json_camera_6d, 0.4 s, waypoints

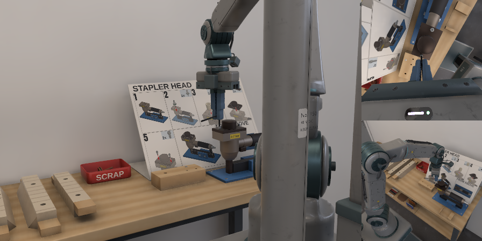R 103 -15 1044, 3 98 17, 82 8 -57, 3. Camera 355, -3 -98 -18
{"arm": {"position": [0.103, -0.015, 1.044], "rotation": [0.578, -0.159, 0.800, 0.816, 0.076, -0.574], "gripper": 0.003}}

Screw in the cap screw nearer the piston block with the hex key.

{"arm": {"position": [0.101, -0.016, 1.045], "rotation": [0.779, -0.134, 0.613, 0.626, 0.110, -0.772], "gripper": 0.000}}
